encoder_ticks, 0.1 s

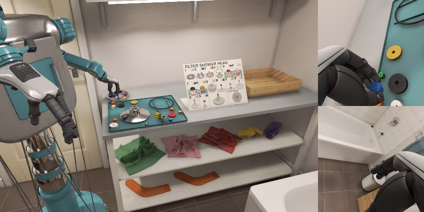R joints 66 32 -34 107 43 -109 39, 524 -216 1229, 0 0 -100, 100 0 0, 96, tips 15 -12 123, 21 106 124, 4 106 125. L joints -67 12 36 130 3 -60 80, 37 518 900, 0 -2 -100, -12 -99 2, 14, tips 15 -33 124, 24 -61 126, 7 -62 125. Torso joints 431. Base. Camera 898 -427 1465, -43 77 -47, 88 48 -3
2803,2414,1666,3260,2537,812,2496,96,15,-12,123,21,106,124,4,106,125,1291,2183,2460,3530,2078,1367,2960,14,15,-33,124,24,-61,126,7,-62,125,431,0,0,2048

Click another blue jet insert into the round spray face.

2804,2413,1665,3260,2536,811,2497,96,15,-12,123,21,106,124,4,106,125,1280,2128,2621,3420,2329,1559,2598,0,19,-58,115,22,-47,121,6,-50,120,431,0,0,2048
